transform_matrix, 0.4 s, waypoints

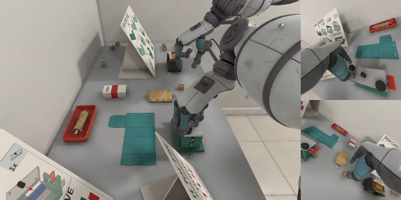R 747 -78 146, 0 0 -100, 93 36 0, 19, tips 21 30 153, 23 85 155, 8 54 93. L 676 223 110, 0 -1 -100, -55 -83 0, 19, tips 21 -31 153, 23 -86 155, 9 -55 92. Camera 652 580 482, 28 -73 -63, -93 -36 -1
right matrix: -0.356 0.934 0.001 0.747 0.934 0.356 -0.004 -0.078 -0.004 -0.001 -1.000 0.146; gripper: 0.019; thumb: 0.021 0.030 0.153; index: 0.023 0.085 0.155; middle: 0.008 0.054 0.093
left matrix: 0.834 -0.552 0.004 0.676 -0.552 -0.834 -0.007 0.223 0.007 0.003 -1.000 0.110; gripper: 0.019; thumb: 0.021 -0.031 0.153; index: 0.023 -0.086 0.155; middle: 0.009 -0.055 0.092

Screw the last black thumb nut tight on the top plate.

right matrix: -0.355 0.935 -0.001 0.747 0.935 0.355 0.000 -0.078 0.000 -0.001 -1.000 0.145; thumb: 0.021 0.031 0.153; middle: 0.009 0.054 0.092
left matrix: 0.831 -0.556 0.001 0.677 -0.556 -0.831 -0.004 0.223 0.003 0.002 -1.000 0.110; gripper: 0.012; thumb: 0.021 -0.036 0.153; index: 0.023 -0.082 0.155
